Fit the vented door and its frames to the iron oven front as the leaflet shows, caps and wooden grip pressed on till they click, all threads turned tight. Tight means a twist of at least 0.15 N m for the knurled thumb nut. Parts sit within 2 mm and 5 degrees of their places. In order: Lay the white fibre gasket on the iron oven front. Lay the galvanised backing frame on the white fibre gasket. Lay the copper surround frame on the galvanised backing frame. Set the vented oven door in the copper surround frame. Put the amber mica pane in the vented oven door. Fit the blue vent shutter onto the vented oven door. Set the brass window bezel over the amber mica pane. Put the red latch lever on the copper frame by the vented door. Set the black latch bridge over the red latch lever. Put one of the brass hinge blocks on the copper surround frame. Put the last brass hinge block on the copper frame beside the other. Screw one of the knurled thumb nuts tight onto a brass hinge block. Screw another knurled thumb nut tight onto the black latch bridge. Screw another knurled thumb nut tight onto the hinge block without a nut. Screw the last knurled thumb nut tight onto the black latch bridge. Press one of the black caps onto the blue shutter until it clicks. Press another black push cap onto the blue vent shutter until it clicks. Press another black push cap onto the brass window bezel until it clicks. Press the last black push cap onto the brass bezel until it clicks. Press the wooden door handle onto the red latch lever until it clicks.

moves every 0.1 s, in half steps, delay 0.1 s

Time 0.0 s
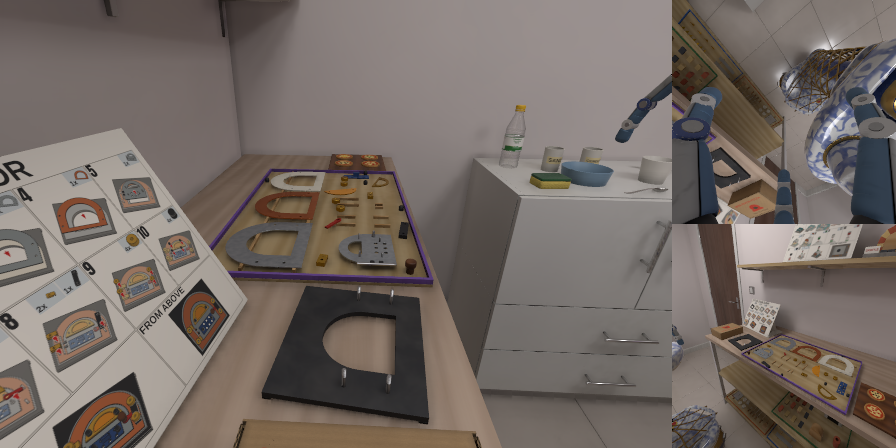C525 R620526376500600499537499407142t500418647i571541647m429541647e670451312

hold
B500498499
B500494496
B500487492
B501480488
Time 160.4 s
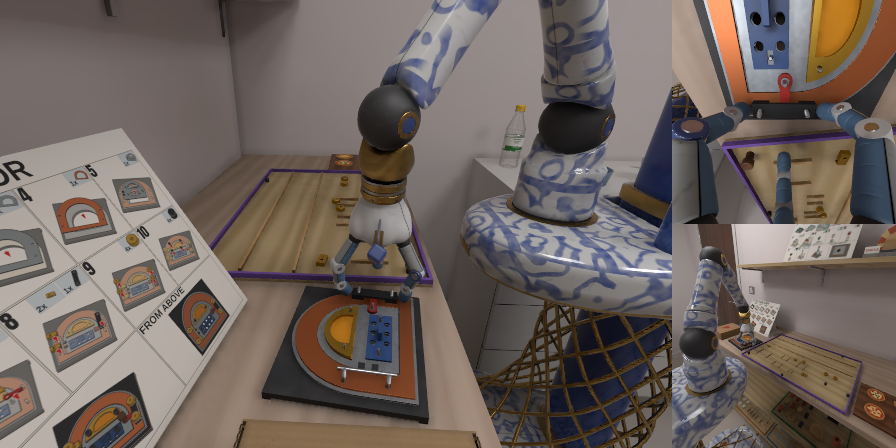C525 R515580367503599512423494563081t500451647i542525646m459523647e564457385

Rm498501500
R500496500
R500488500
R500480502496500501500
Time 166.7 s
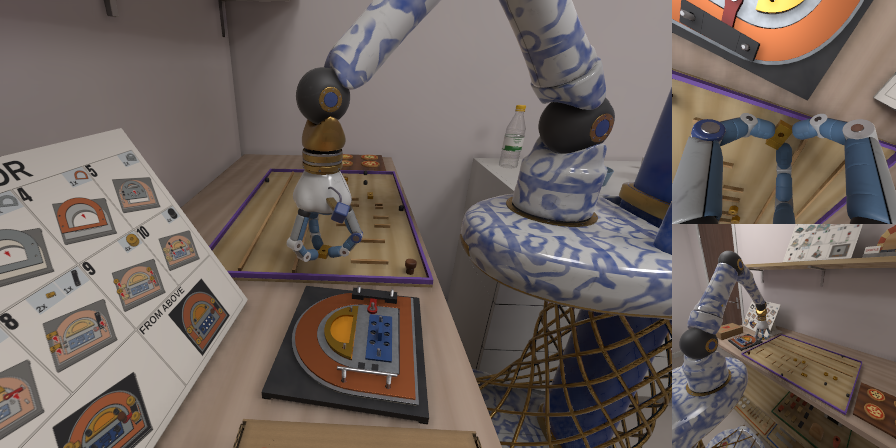C525 R493576372500600500402500520021t500481632i516509632m485509632e553461394

R517500360498494498500t500503498i499497499m499499500
R515498363
R515498365498496500500
R513500379498494500500
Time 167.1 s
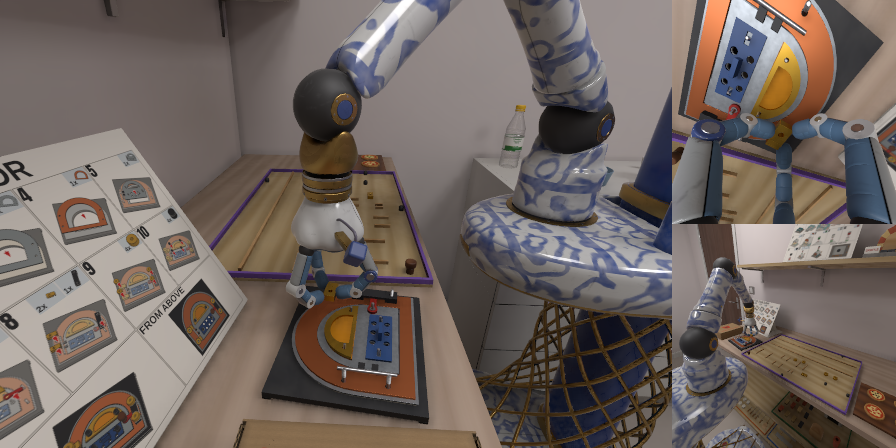C525 R497576344502600500401502517021t500481632i516509632m484509632e553468380

R512504399
R508510430498496500500t500503498m500498500
R504514459
R501510482
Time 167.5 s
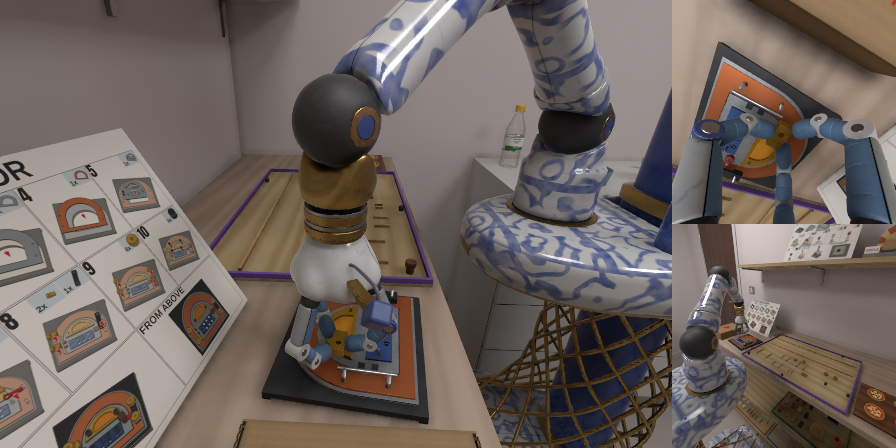C525 R499578325502600500401502514021t500481632i516509632m484509632e552474372

Rm500499500
hold
hold
hold
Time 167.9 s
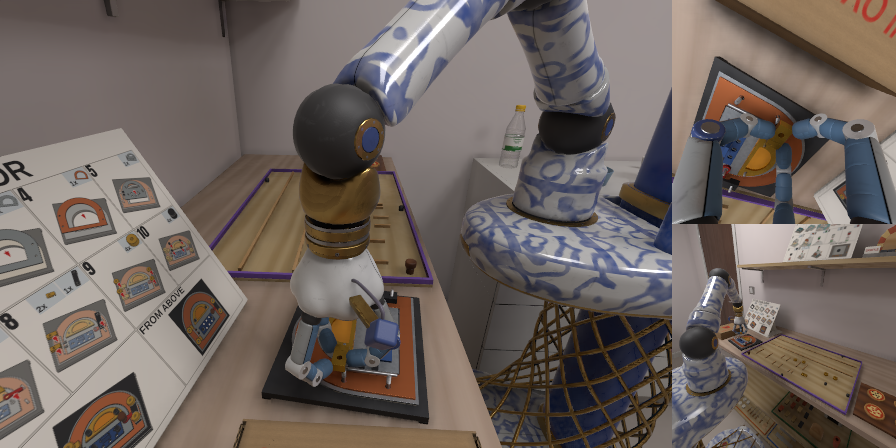C525 R500579323502600499401502513021t500481632i516509632m484509632e552474372

hold
R502502500
R506504499
R508504499
R506504499
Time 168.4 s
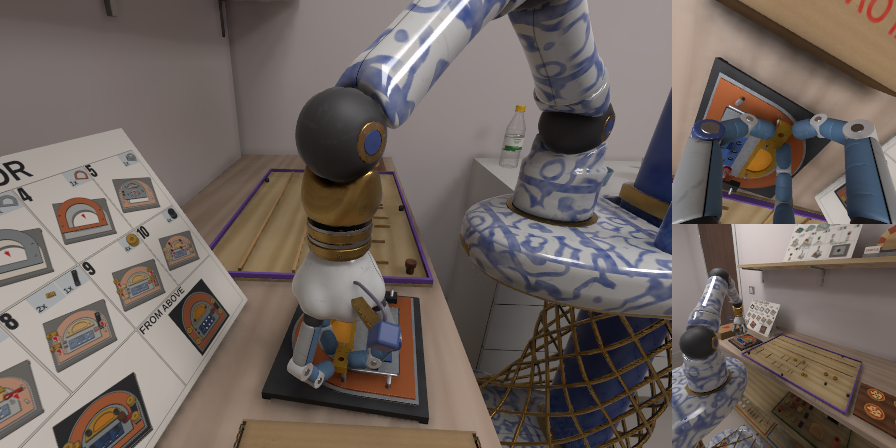C525 R500579323502600499401502513021t500481632i516509632m484509632e552474372

R504506501500498498500
R502508502
R500508500500500500500
R500506500
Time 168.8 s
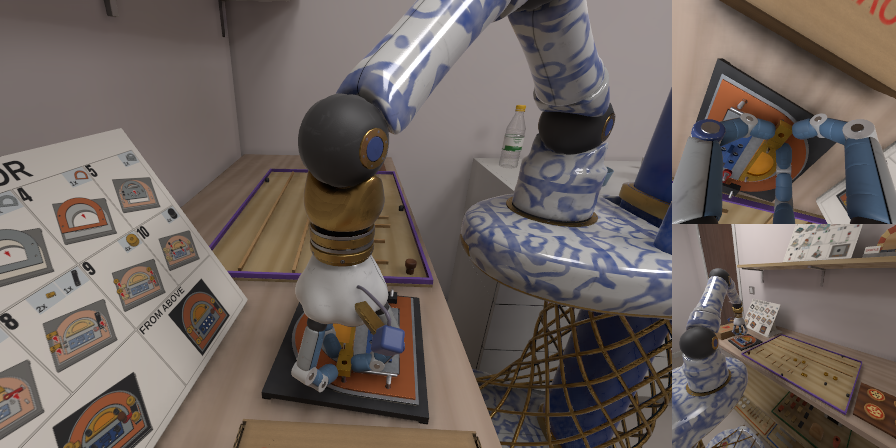C525 R501581323502600499401502513021t500481632i516509632m484509632e552475371

R500504500
hold
hold
hold
R500504500
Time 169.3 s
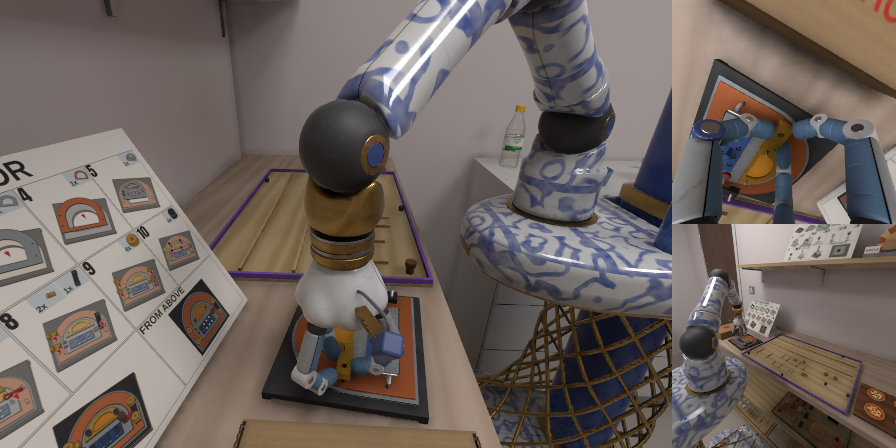C525 R501582323502600499401502513021t500481632i516509632m484509632e552475371

R500510500
R500512500
R500512500
hold
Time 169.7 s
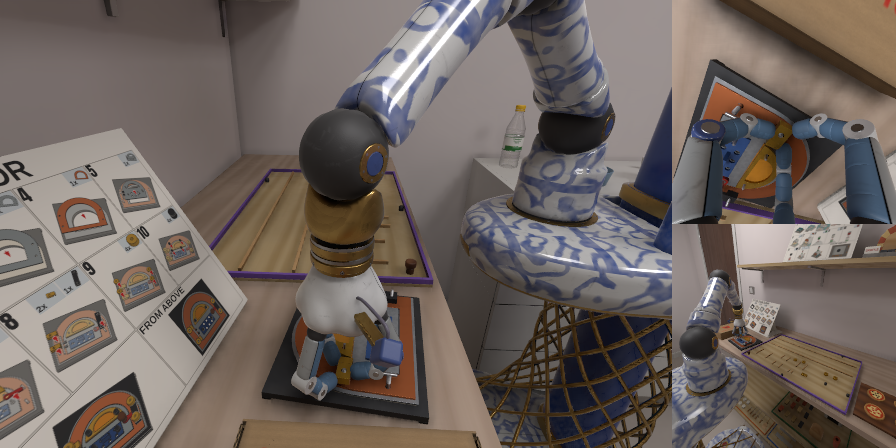C525 R501584323502600499401502513021t500481632i516509632m484509632e551476371

hold
hold
Rt500501499i499499499
Rt500499500i499500500m500499500
Ri501500500m499501500
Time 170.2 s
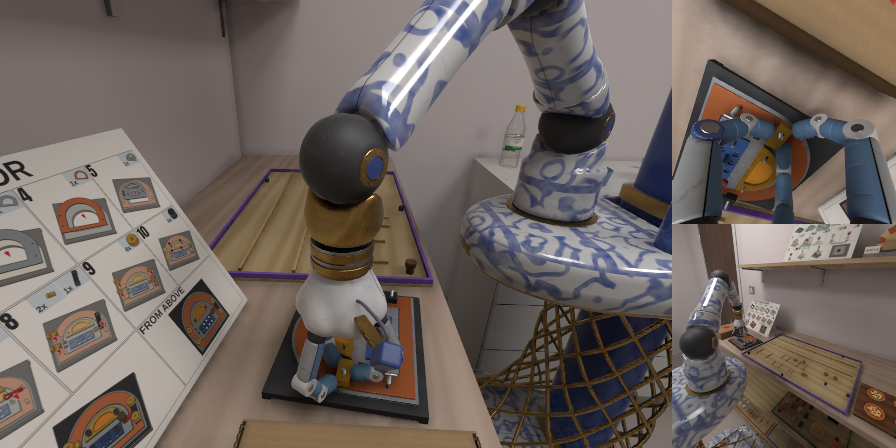C525 R501584323502600499401502513021t500480632i516510632m484509632e551476371

Rt500499500i502501500m498501500
Rt500498500i503501500m497502500
hold
hold
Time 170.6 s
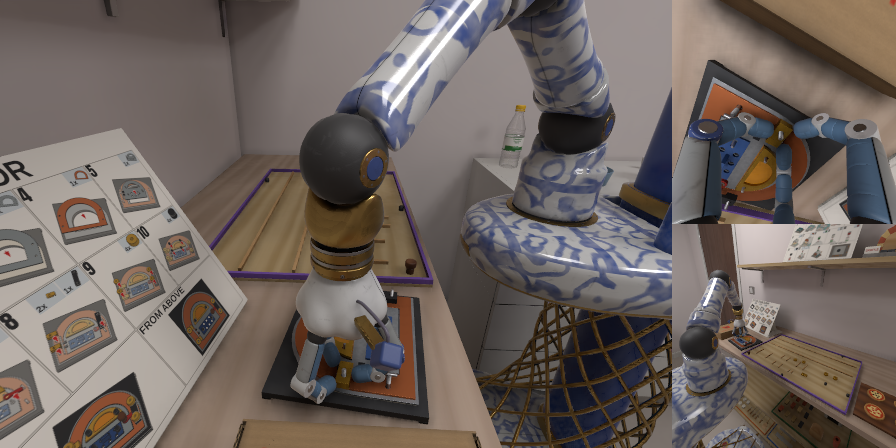C525 R501584323502600499401502513027t500478632i519511632m482510632e551476371

hold
Rm499501500
Ri501500500m499501500
R500494502m499501500
R500484502m499500500
R500476500500500502500m500500501
R502472500503500504500
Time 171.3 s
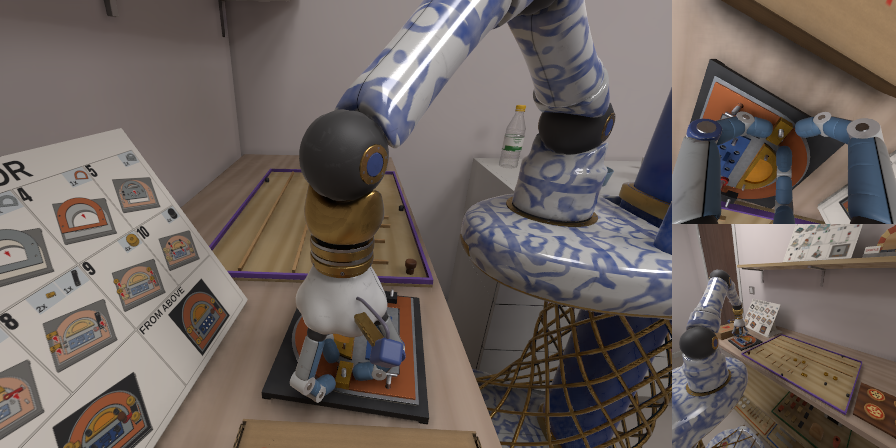C525 R501583323502600499401502513029t500478632i520511632m480512632e551476371

R502478500
hold
hold
hold
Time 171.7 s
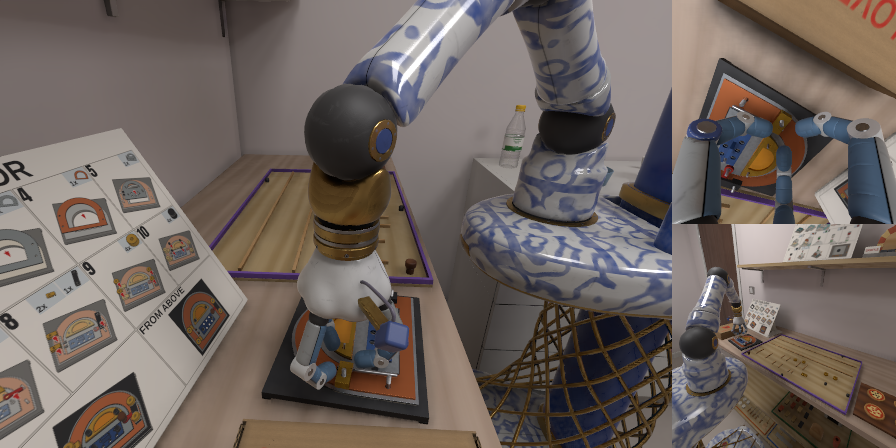C525 R501579323500600500401500513029t500478632i520511632m480511633e553473371

hold
R503494520500504500500t500499500i501501500m499500500
R508490543500508500500
R513490575500512500500
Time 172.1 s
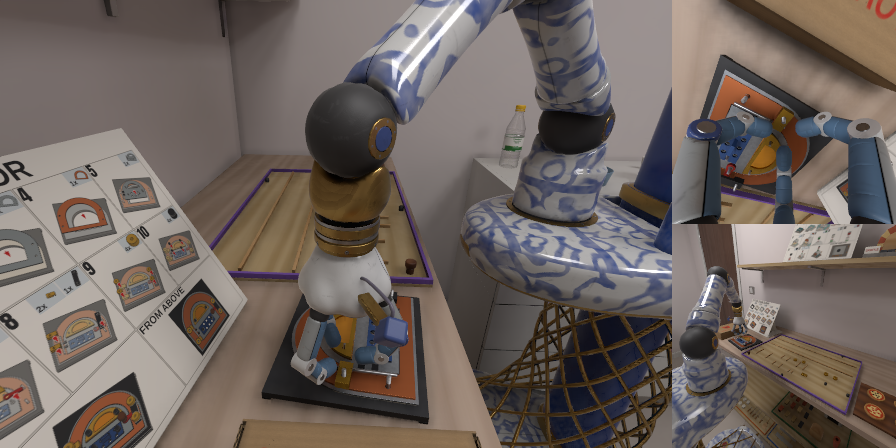C525 R501578326500600500401500515030t500477632i520511632m480511633e554473372

R516496599500516500500
R519498621500520500500
R521500632500524500500
R521500636500526498500
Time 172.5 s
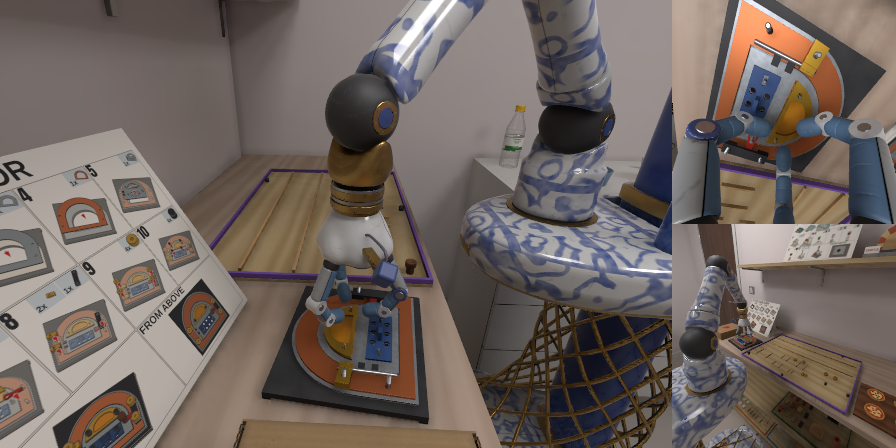C525 R505577351499600500404500529031t500477632i521512632m480511633e559460385

R521500636500524498500
R522500638502524498500
R524500638502524498500
R523502636502524498500
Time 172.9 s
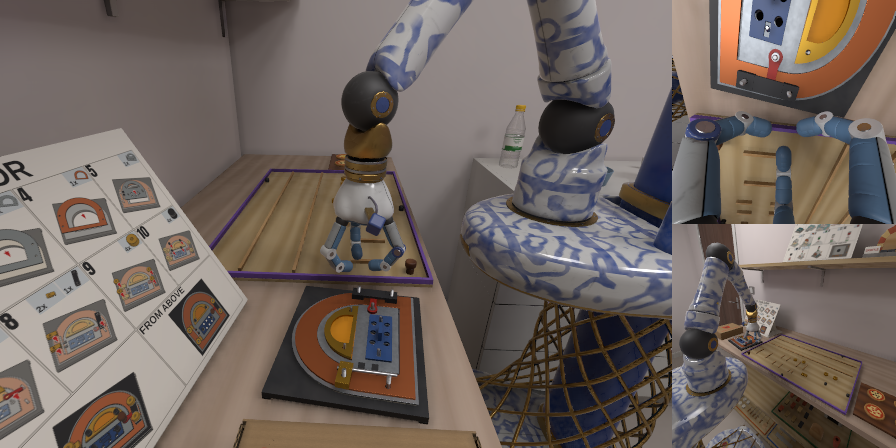C525 R509577379500600499411500546031t500477632i521512632m480511633e563453397

R521502636500524500500
R522500638502526500500
R522500638502526498500
R521500636502524498500
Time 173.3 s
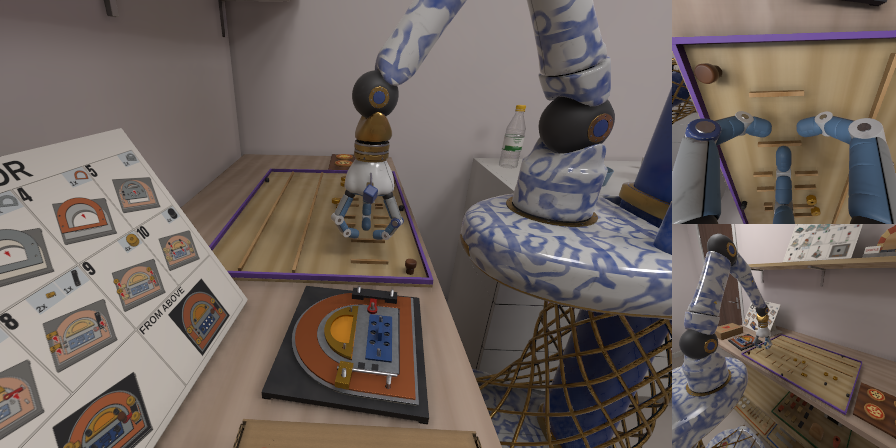C525 R514577408500600499421501561031t500477632i521512632m480511633e566450409

R521500636502524500500
R523500636502526500500
R521500636502524500500
R521500636502524498500
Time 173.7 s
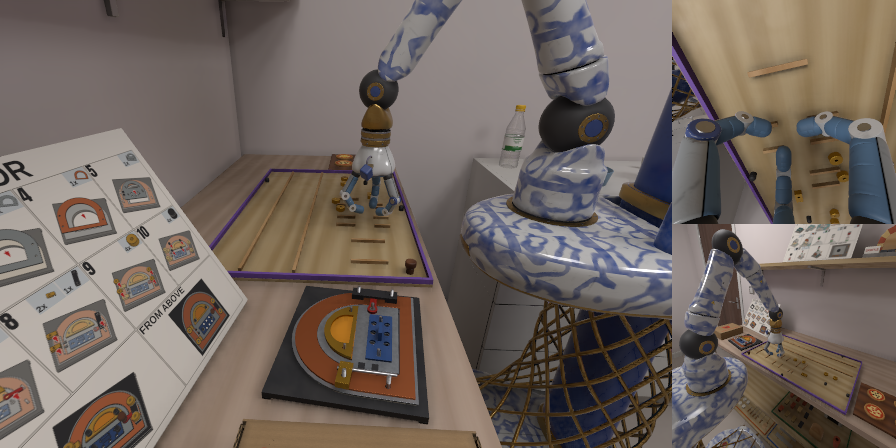C525 R518577436500600499433501574031t500477632i521512632m480511633e567450419

R521498636500524498500
R521498636500524500500
R521500634502524500500
R519508619502522500500
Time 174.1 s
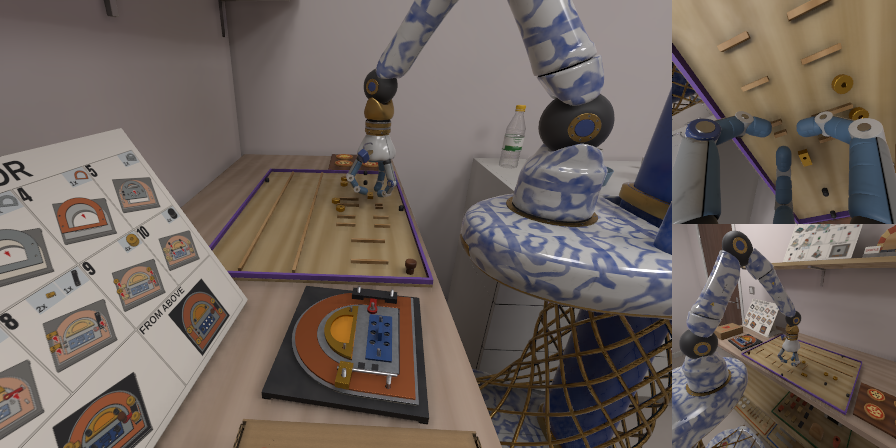C525 R522577465500600499446501584031t500477632i521512632m480511633e565452431

R515516595502518500500
R508526559502512500500
R504530528
R499520508
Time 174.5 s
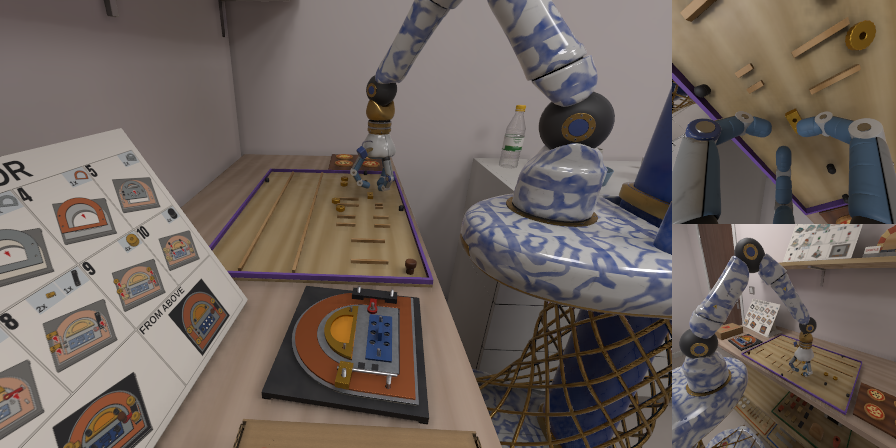C525 R524582478501600499455501589031t500477632i521512632m480511633e561457439

hold
hold
R500500498
hold
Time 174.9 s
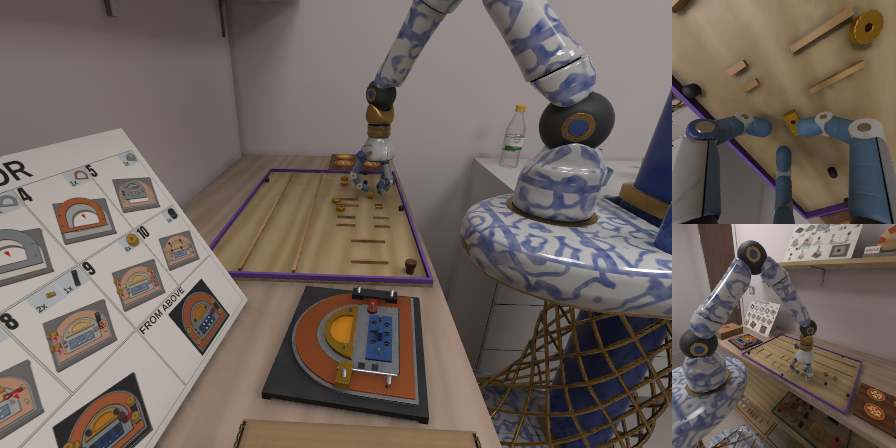C525 R524583479500600499454501589031t500477632i521512632m480511633e560457439

hold
R492504503500502500500
R487512506500504502500
R489520506
R494522503
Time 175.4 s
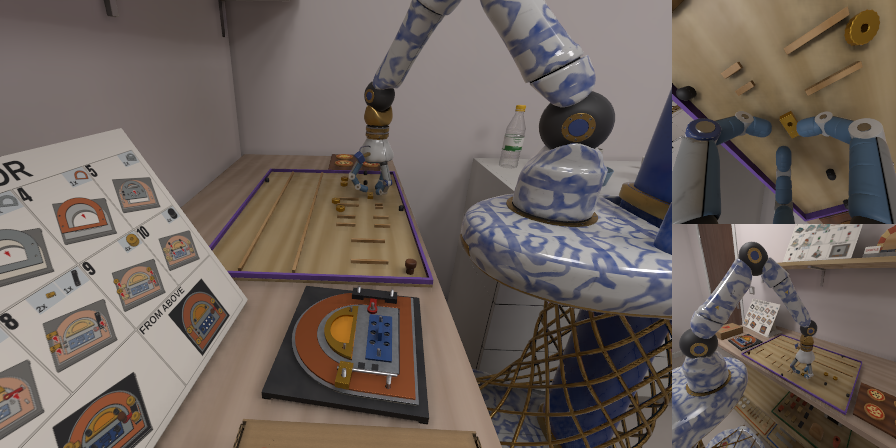C525 R523585479500600499456501590031t500477632i521512632m480511633e558459440

R500520500
R500514500
R500506500
hold
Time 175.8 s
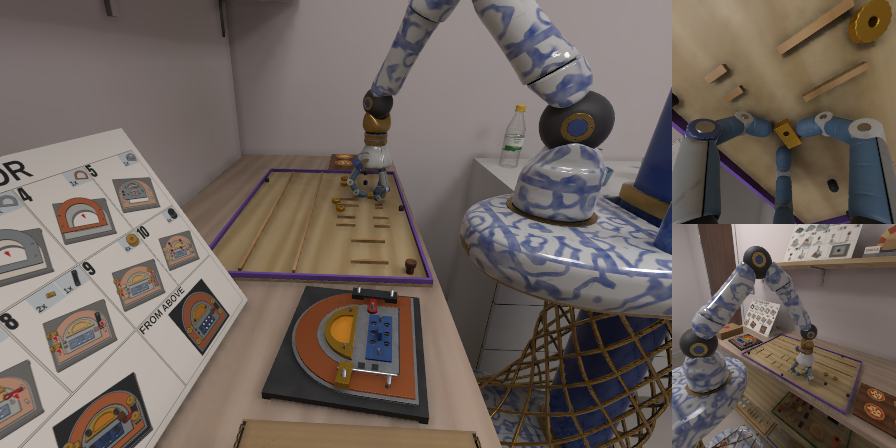C525 R522588480500600499456500590031t500477632i520512632m480511632e557460441

Rt500500501m500501501
Ri500500501
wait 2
Rt500502501i498499501m502499501
R500502500t500505500i496498500m504498500
hold
Rt500504500i496497500m504498500
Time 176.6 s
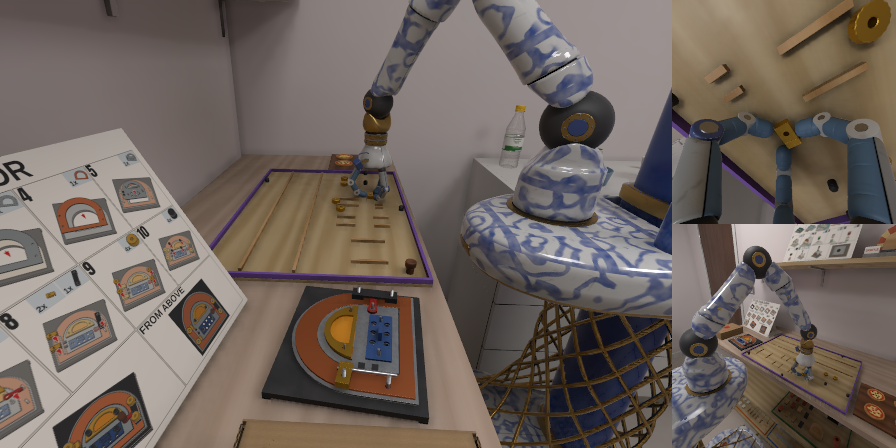C525 R522588480500600499456500590024t500481632i518510632m482510632e557460441

Rt500499500i499499500m501500500
Rt500500499i497498498m503499498
Rt500501498i496498497m504498497
Rt500503499i495497498m504498498
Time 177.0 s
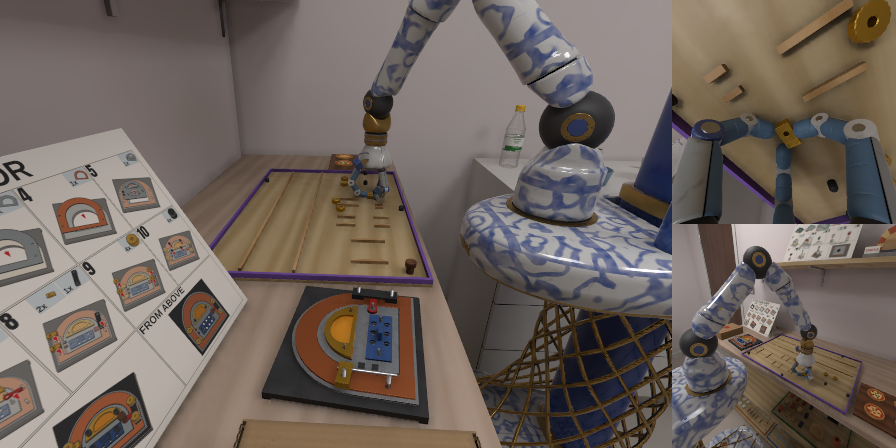C525 R522588480499600499456500590022t500481631i517510632m484509632e557460441

R500498498
R500490500
R500480500m503500499
R500476500502500500500t500501499i495497497
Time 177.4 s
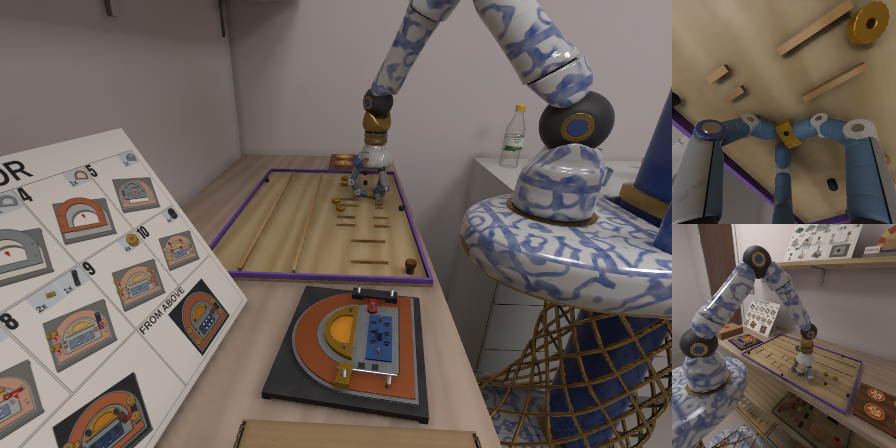C525 R522586480500600499456500590020t500482632i517510633m485507631e558459441

R500478500m502501500
R500486500
hold
hold
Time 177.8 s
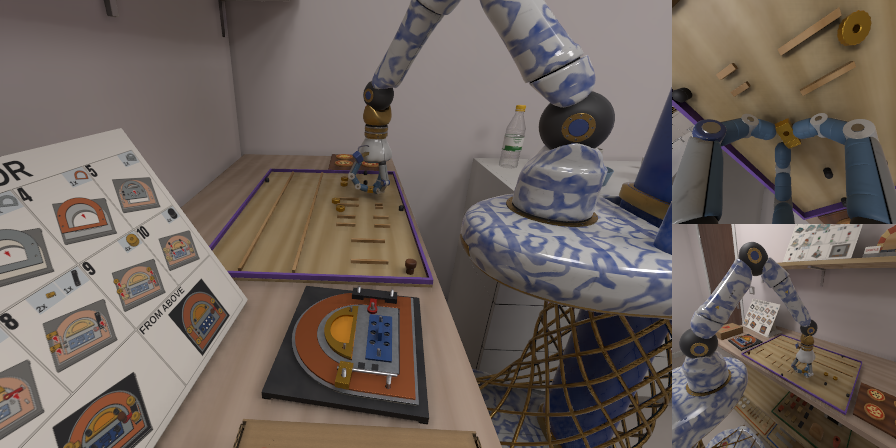C525 R522583480500600500456500590020t500482632i517509632m485507632e559458439

hold
R501480492
R501462480
R498462444500502500500
R495478408
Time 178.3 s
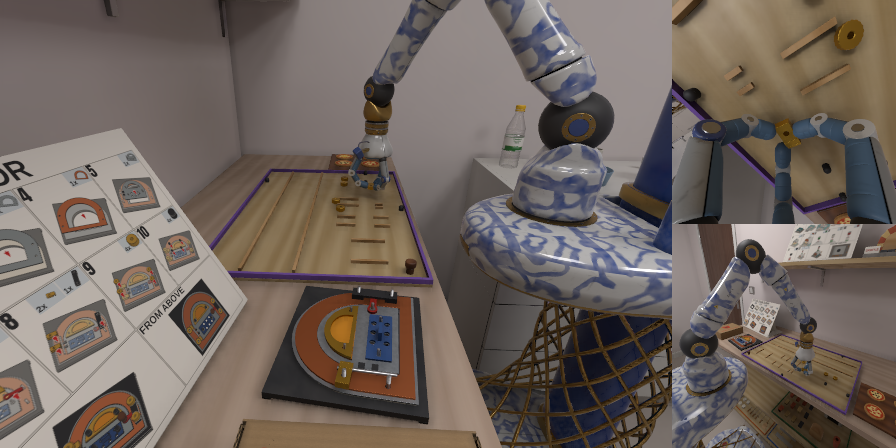C525 R522578477499600500456499590020t500482632i517509632m485508632e563454434

R493490378
R495498365498502498500
R495500361i495496497m503502499
R492500360
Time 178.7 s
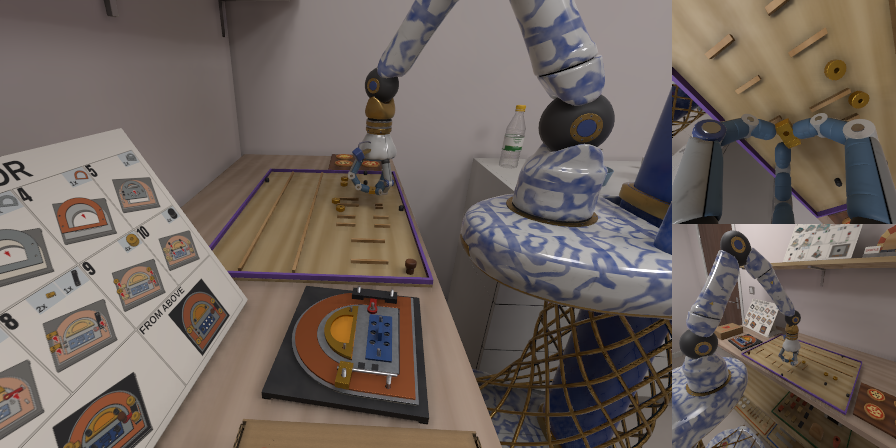C525 R521576451500600500458500591020t500482632i517509632m485508632e567450422

R492500360
R494500359498502498500
R492500360
R492500360498502500500
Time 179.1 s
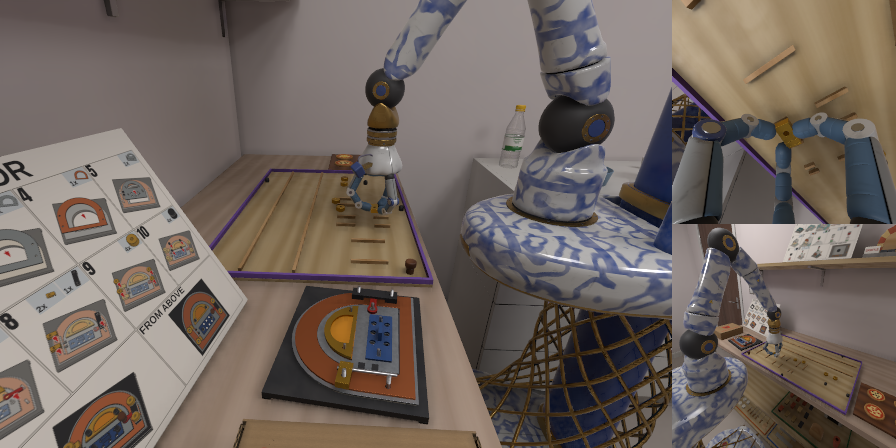C525 R520576422501600501458500591020t500482632i517509632m485508632e569448410

R492500360498502500500
R492498360
R492498360496502501500
R492498360
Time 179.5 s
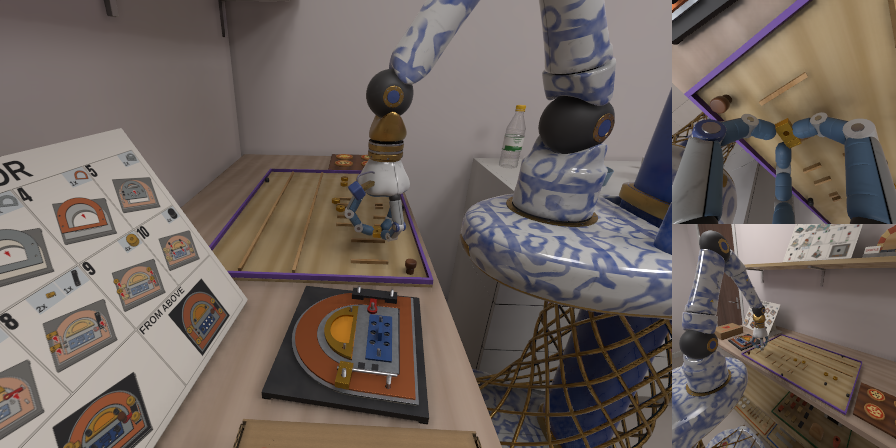C525 R519576393501600501459500591020t500482632i517509632m485508632e570450398

R492498360498502498500
R492498360498502498500
R493498362
R492498360498502500500
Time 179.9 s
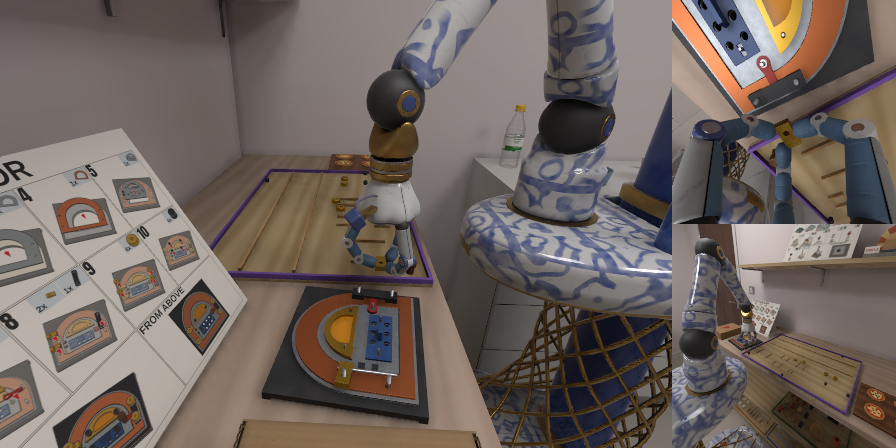C525 R517576363502600500461501592020t500482632i517509632m485508632e568454385

R492498360
R493498362498502500500
R493500378
R494502398496502501500
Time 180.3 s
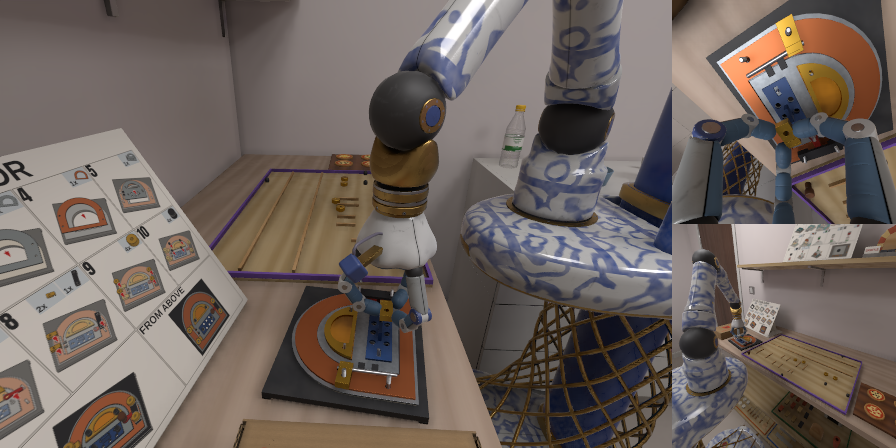C525 R516576335503600500462501592020t500482632i517509632m485508632e567463372

R494510428
R496516458
R497512482
hold
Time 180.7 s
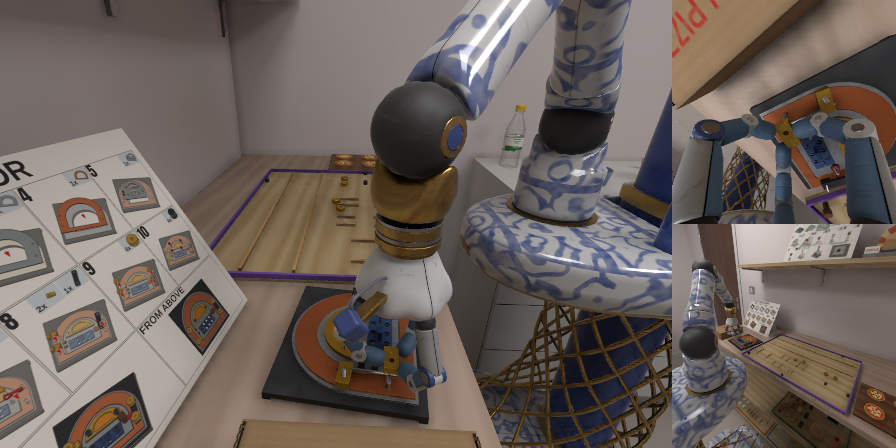C525 R516579321503600499462502593020t500482632i517509632m485508632e565468366

hold
hold
hold
hold
hold
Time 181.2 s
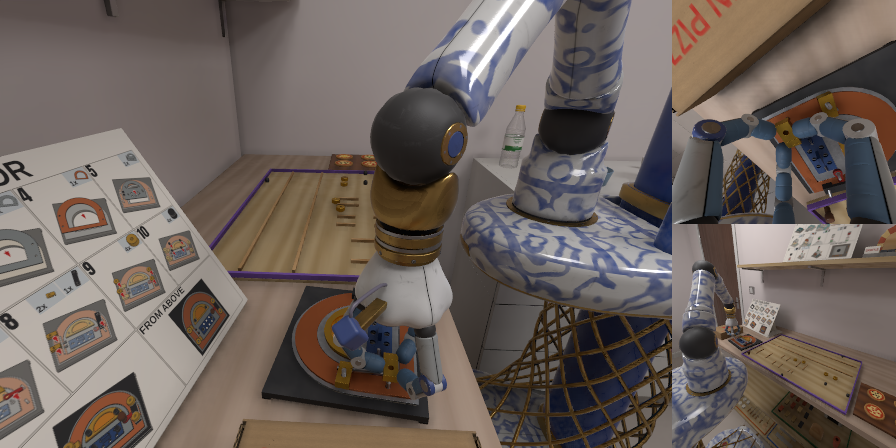C525 R516579321503600498462502593020t500482632i517509632m485508632e565468366

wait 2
R498500502502500502500
R499502504
R501504504502502500500t500501500i494497496m502501500
R501506504
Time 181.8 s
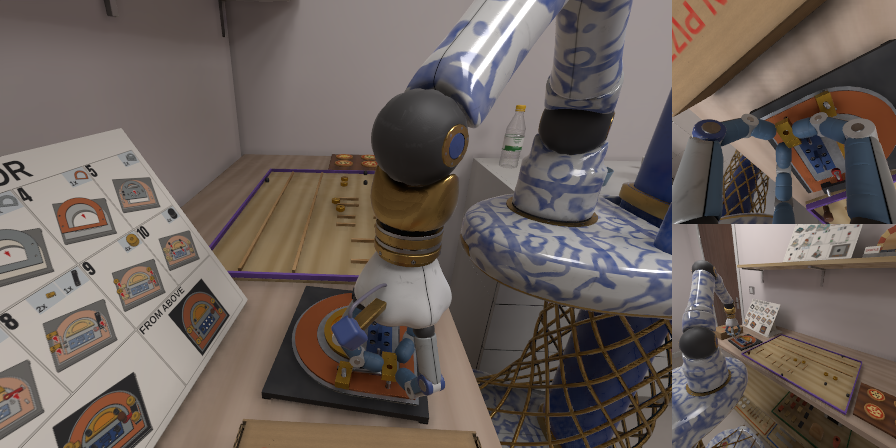C525 R515579322502600500463501593020t500482632i517509632m485508632e565468366

R500506502
R500506500
R500506500
hold
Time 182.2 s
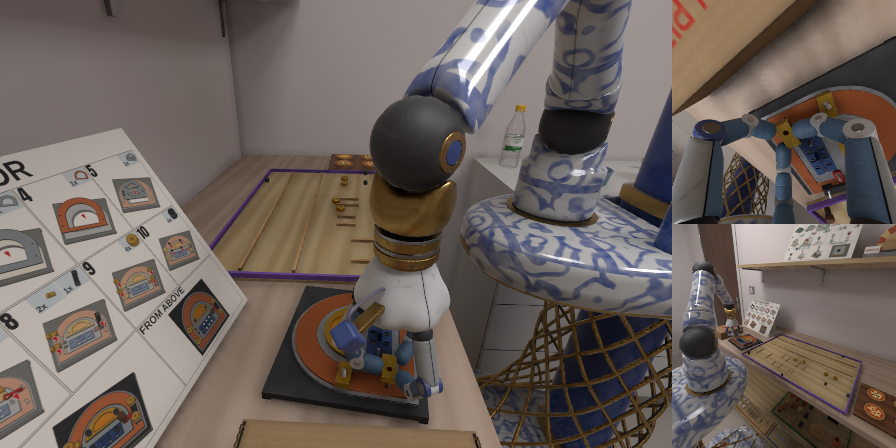C525 R515581322502600500463501593020t500482632i517509632m485508632e565469365

R500504500
hold
hold
hold
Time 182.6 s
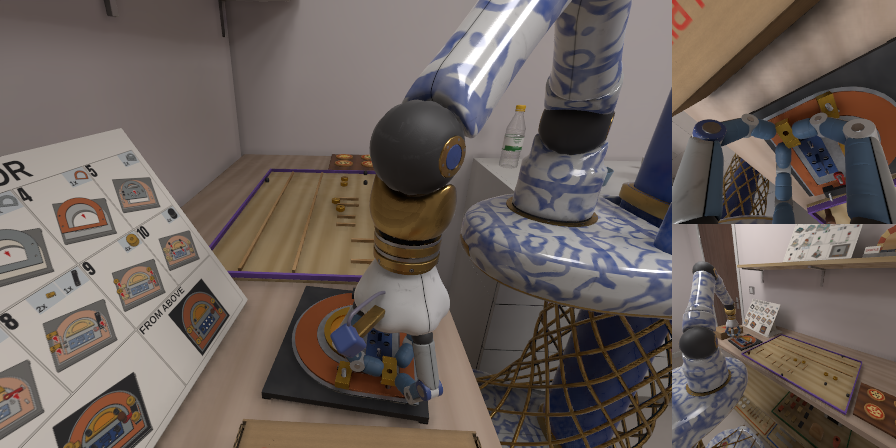C525 R516581322502600500463501593020t500482632i517509632m485508632e565469365

R500506502
R500514500
R500516500
R498514500
hold
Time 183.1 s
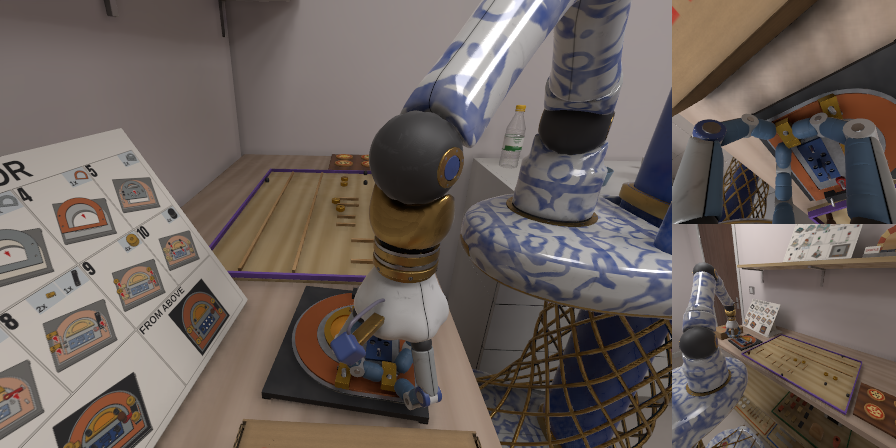C525 R516584322502600500463501593020t500482632i517509632m485508632e564470364

R500504500
Ri495498497
Rt500500499i496499498m502501499
Rt500499500i497499499m501501499
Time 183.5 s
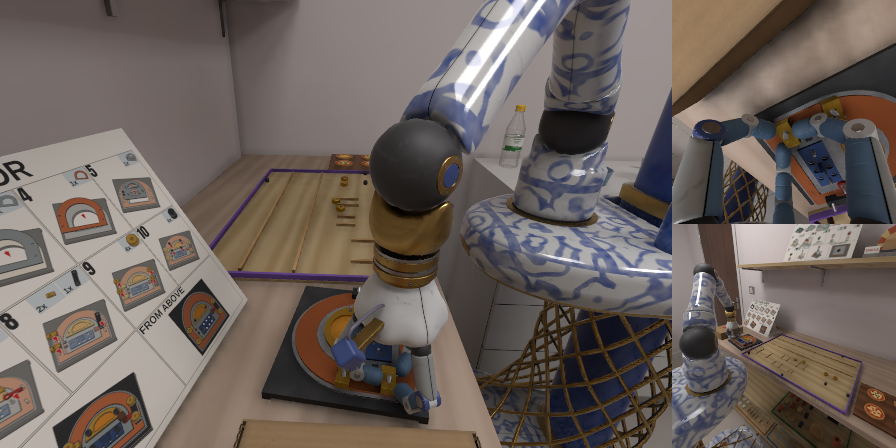C525 R516585322502600500463501593020t500482632i517509632m484508632e564470364

Rt500500501i499499500m501500500
Rt500500501i501500500m499500500
Rt500499500m499501500
Rt500498499i501501499m498502500
